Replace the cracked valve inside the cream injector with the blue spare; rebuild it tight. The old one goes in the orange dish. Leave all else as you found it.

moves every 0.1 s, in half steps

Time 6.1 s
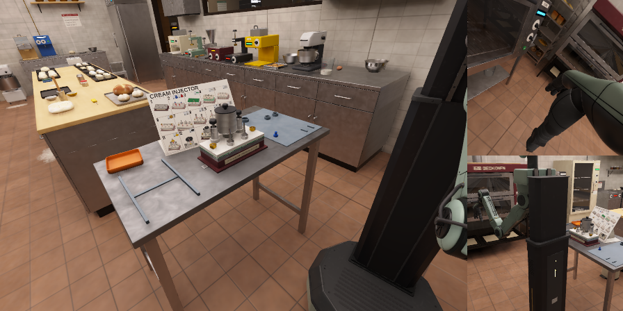C532 R552575240500600500431500427115t519487648i527625649m505626650r484626645e600585310

R497502499 B530499451
B533498446
R498500501 B536498443
R497500502 B538498441
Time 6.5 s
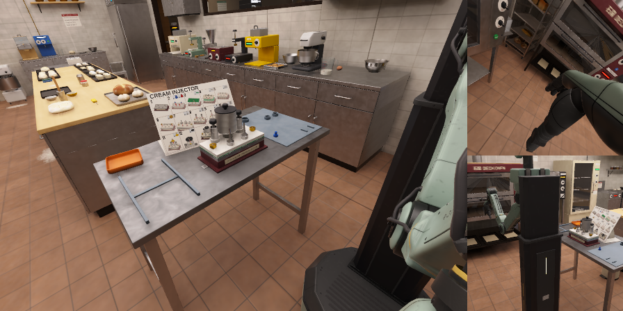C532 R519576249500600500420500439115t519487648i527625649m505626650r484626645e578585311

B539498438
B541498434
B543497432
B543497431
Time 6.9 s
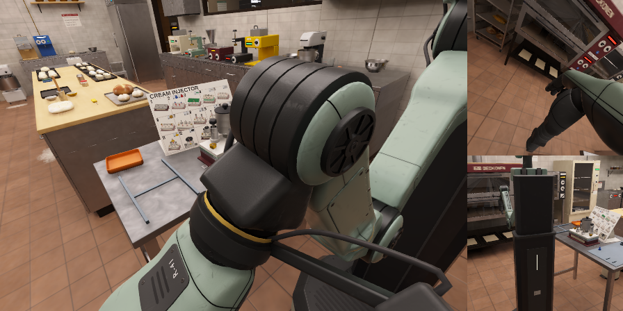C532 R482574270500600499410499457115t519487648i527625649m505626650r484626645e550585316

B543497433
B543497434
B542497434
B540497435
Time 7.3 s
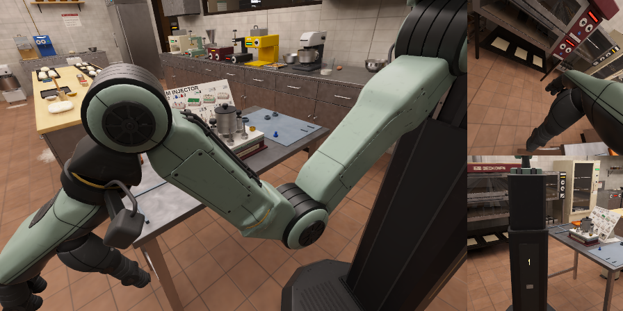C532 R449576290500600500404500474115t519487648i527625649m505626650r484626645e524585326

B540497435
B538497440
B536498444
B534498448
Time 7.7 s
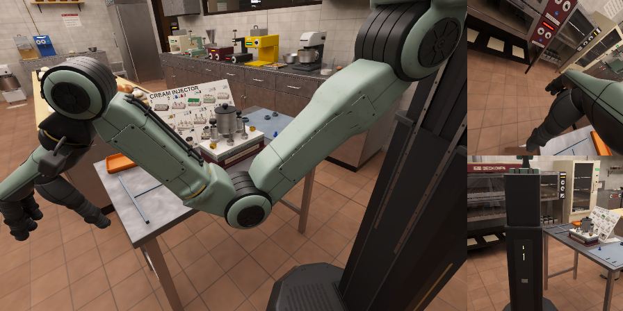C532 R421576321500600500400500493115t519487648i527625649m505626650r484626645e502585342

B531498451
B528498455
B525499462
R504496502 B522499467
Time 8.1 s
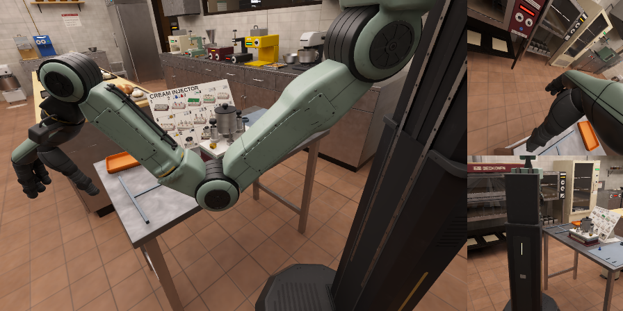C532 R403576349500600500400500509115t519487648i527625649m505626650r484626645e488585355

B518499471
B514499476
R502500495 B511499482
B507499488
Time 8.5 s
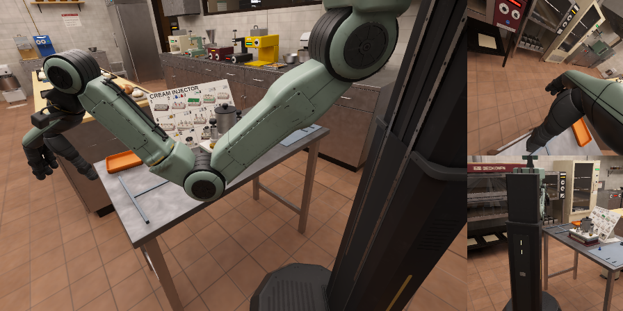C532 R396576363500600500401500517115t519487648i527625649m505626650r484626645e481585363

hold
hold
hold
hold
